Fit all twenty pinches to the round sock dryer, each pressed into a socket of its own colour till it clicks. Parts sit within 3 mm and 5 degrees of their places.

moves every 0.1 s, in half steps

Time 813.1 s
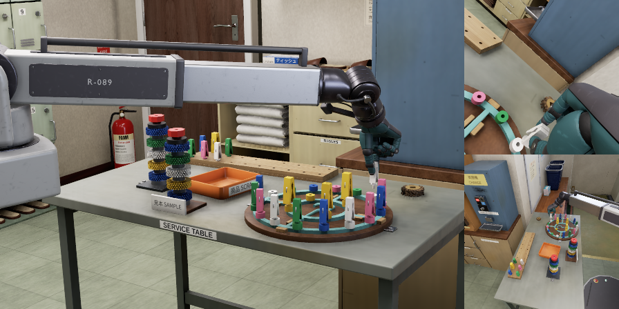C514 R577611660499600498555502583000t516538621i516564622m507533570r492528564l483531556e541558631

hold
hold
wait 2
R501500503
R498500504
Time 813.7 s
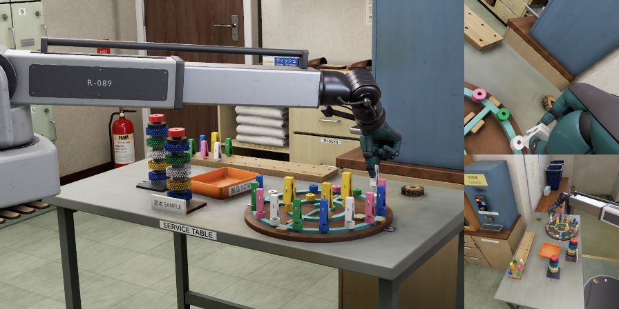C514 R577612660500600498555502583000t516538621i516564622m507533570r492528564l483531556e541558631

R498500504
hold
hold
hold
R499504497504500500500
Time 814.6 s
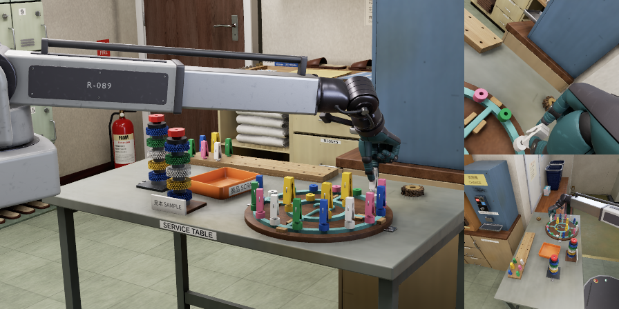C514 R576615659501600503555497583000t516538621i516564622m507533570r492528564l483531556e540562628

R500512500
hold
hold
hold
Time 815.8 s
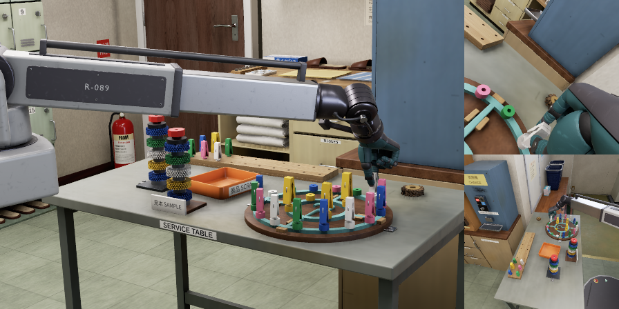C514 R576617659502600504555496583000t515540620i516564622m507533571r492529565l483531557e540565628

R504514502
hold
hold
R502504501
R502496501
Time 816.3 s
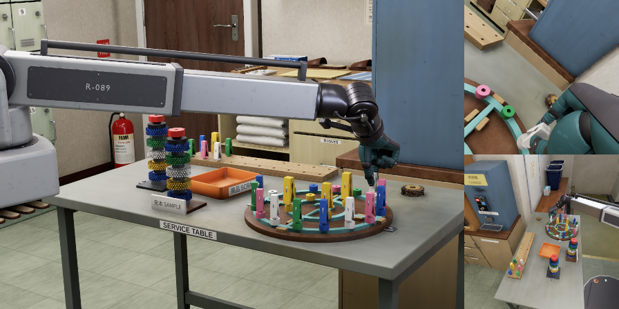C514 R576617659501600503555497583000t515539620i516563622m507533570r492529564l483531557e540564628

R502496501
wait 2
R502498501t503520491i504478493r500500499
R502500501t500501500i499500500r500500499l500500499
Rt500499500i500501500r499500500l499500500
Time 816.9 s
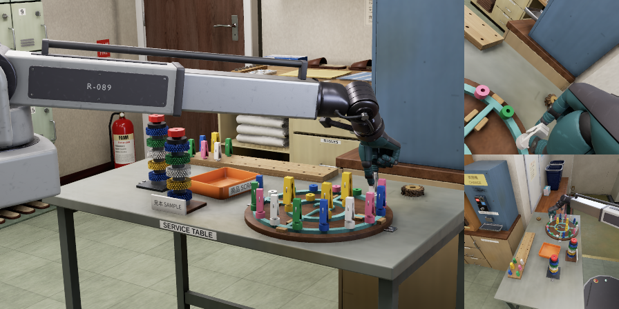C514 R576617659501600503555497583000t516538621i517564623m507533570r492529564l483531557e540563628

R501498503r499500500l500500501
R501490503t499500499i500501500r500500501l500500501
R498478504r501500500
R488464514t500499499i500502500l501500500
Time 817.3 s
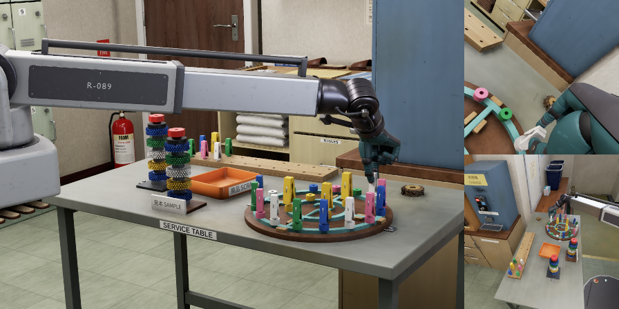C514 R576614660501600503555497583000t515536621i516565623m507533570r492529565l483531557e539561628

R474458532t500499499i500501500r500500499
R453468556i500499500
R436484575t500496501i499500500m500500505r499500503l500500502
R429494581499500502500t500494502m500501506r499501506l500500508
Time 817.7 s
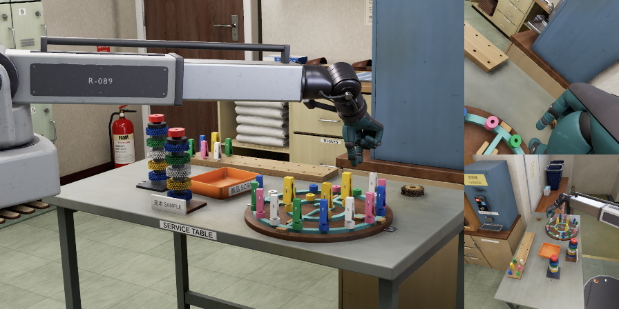C514 R567608671501600503555497583000t515535620i516565623m507533571r492529565l483531557e530555638

R429496583t500494502m500502511l500499508
R430498584m500501505l499501507
R430498584500500500500m500501503r500501503l500500503
R430500584m499502507r500501503l500501502
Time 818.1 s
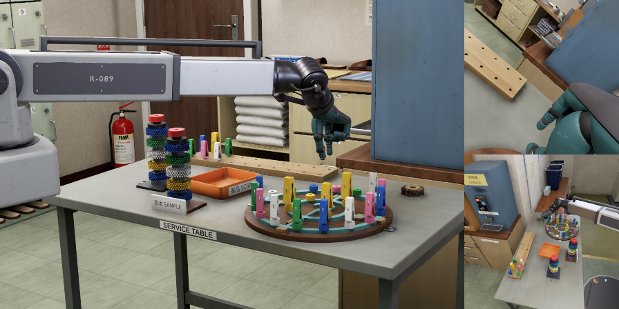C514 R551607689500600502555498583006t515529622i515566623m507534580r492530572l482531565e516555653

R429500583500500500500r500501503l500501502
R429500581r500501503l500501502
R429500581499500502500r500501503l500501502
R430500584r500501503l500501505
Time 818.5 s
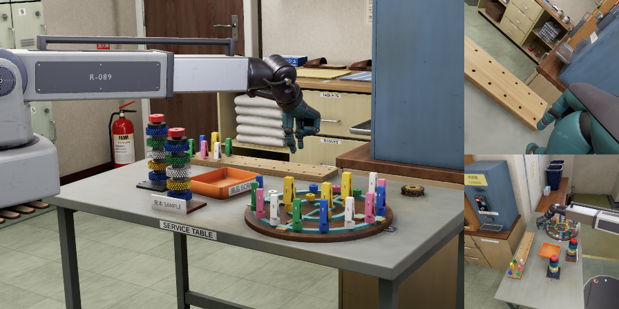C514 R535607707500600501555499583007t515529622i515566623m506536586r492531576l482532567e502554668

R430500584500500500500
R430500584
R430500584
R429500581
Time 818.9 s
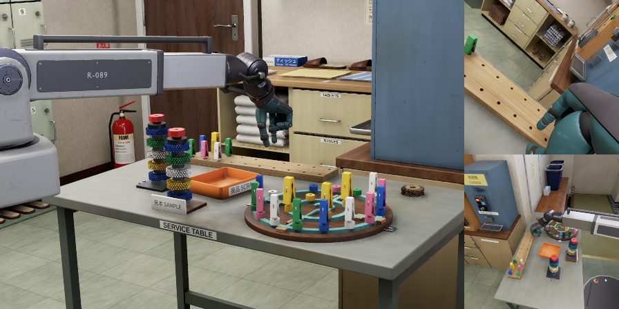C514 R520607725501600501556499583007t515529622i515566623m506536586r492532578l482533571e488554684

R429502581499500502500
R431502582
R431502582
R431502582
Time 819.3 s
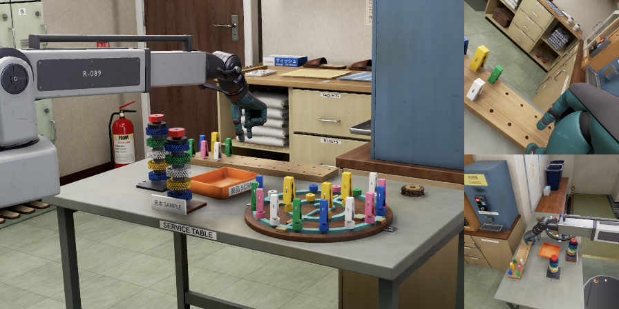C514 R504607744500600500556500583007t515529622i515566623m506536586r492532578l482533571e475554700

R432502580
R435504577500500500500
R442506567
R458506550
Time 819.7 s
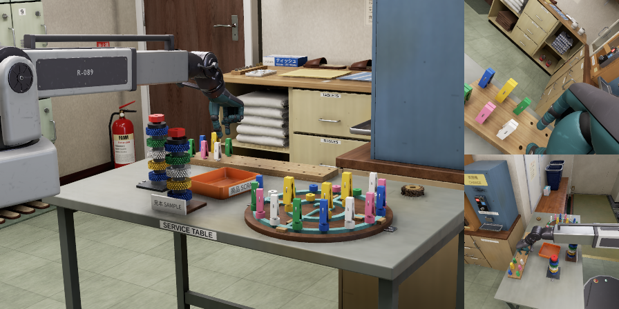C514 R490608760501600500556500583007t515529622i515566623m506536586r492532578l482533571e464555714

R474506530
R490504513
hold
hold
hold
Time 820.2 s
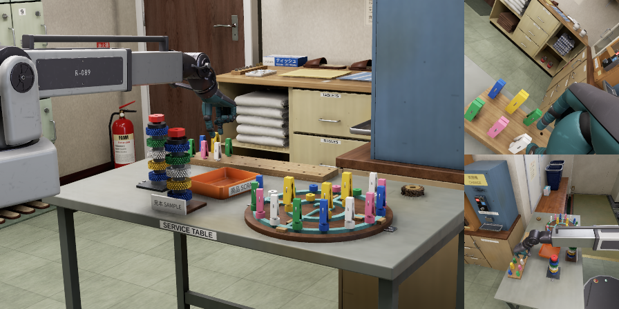C514 R486609764500600500556500583007t515529622i515566623m506536586r492532578l482533571e461556718

hold
R503500497
hold
R503500497
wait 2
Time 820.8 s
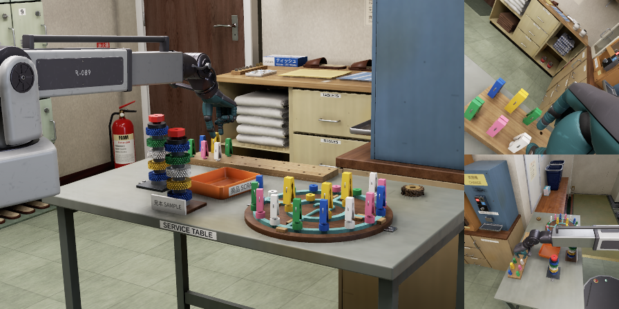C514 R486609764500600500556500583007t515529622i515566623m506536586r492532578l482533571e461556718

hold
R499510502
R498524504t500502500i500498500
R500536504t500505500i501495499
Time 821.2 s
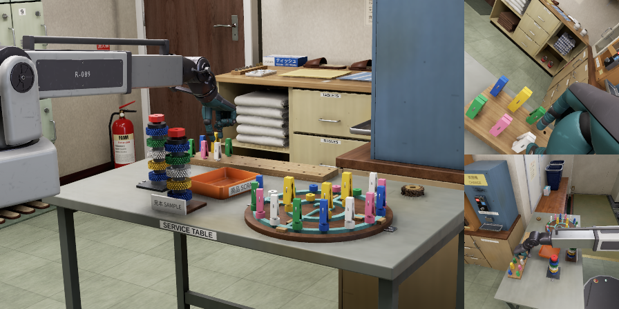C514 R486613765500600500556500583006t515530622i515565623m506536586r492532578l482533571e461558718

R502542501t500505500
R501536498t500505500
R501524498t500504500i500502501
R503514499t500504500i499505501
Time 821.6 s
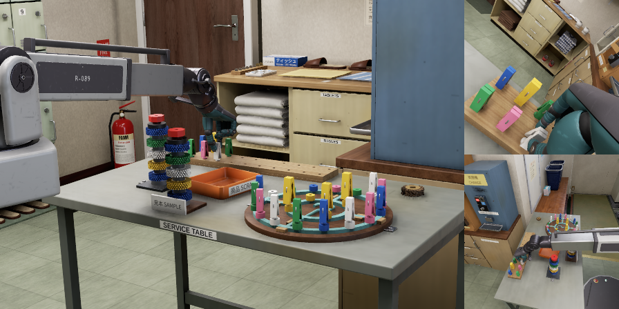C514 R486619765500600500556500583000t515535622i516563622m506536587r492532578l482533571e461564719

R503510499t500505498i500499500r500499499l501500500
Rt501515493i502484496m500499496r500499496l501499497
Rt504526486i505473491m501498496l501499496
Rt504527485i505471489m501498496r500499496l502499496
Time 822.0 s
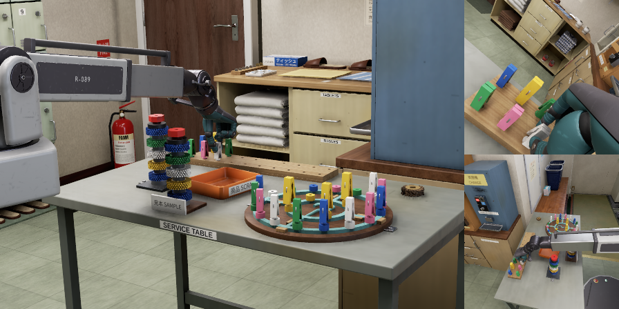C514 R486620765500600500556500583000t515538621i515563622m506535583r492531575l482532567e461566719

Rt504529485i506470488m500498496r500499496l502499496
R503498499t504526487i505473490m500498496r500499496l502500496
R501486498t503522490i504477493m500499496r500499496l501499496
R500472496t502519491i503481494m500499496r500499496l501499496
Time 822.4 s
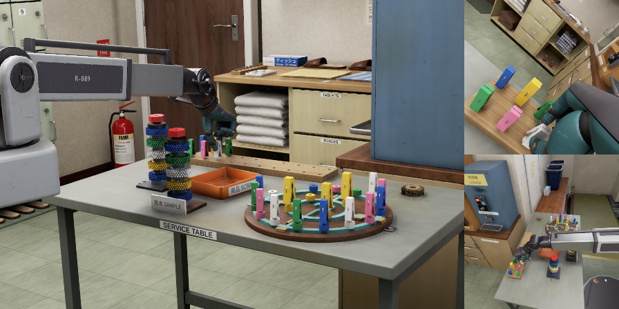C514 R486618765500600500556500583000t515538621i516563622m507533579r492530572l484531562e461565719

R504452484t502517493i503483495m500499496r500499496l500499496
R514438467t502515494i502484496m500499496r500499496
R525444439t502514494i502485496m500499496r500499496
R534460414t502513495i502486497m500499496r500499496l500501498
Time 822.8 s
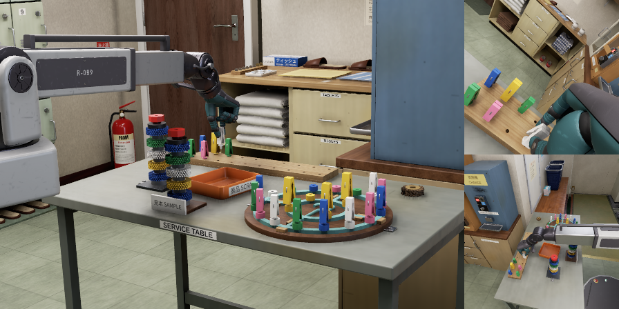C514 R489607755500600500556500583000t515538621i516564622m507532575r492529568l483530559e462555711

R539476401t502512495m500499496r500500496
R539484397i502487497m500500497
R539490397i501488497m500500497r500500497
R541494396i501489497m500501498r500500497
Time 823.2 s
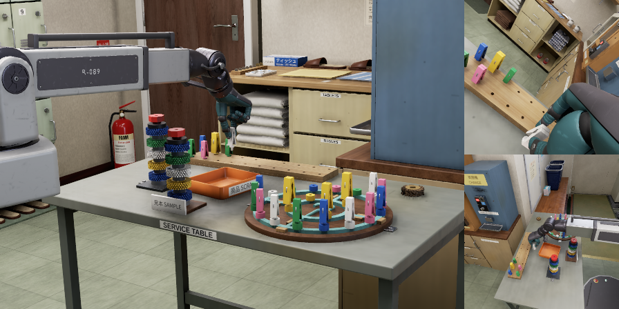C514 R497604733500600500556499583000t515537621i516563622m507532571r492528565l483531557e468551691

R541498396t501513495
R541500396i501490498
R541502398
R541502398497500501500
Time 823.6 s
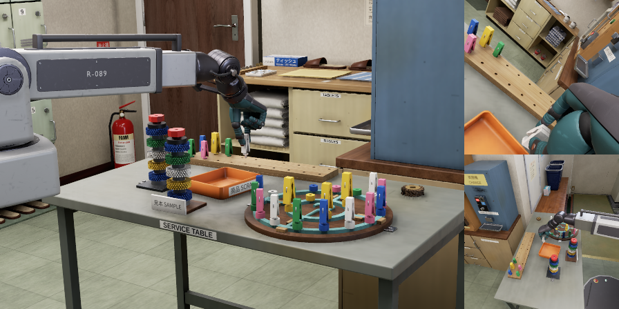C514 R506604710500600501556499583000t515537621i516563622m507533570r492528564l483531557e473551671

R541504398
R541504398
R539508397
R540512400
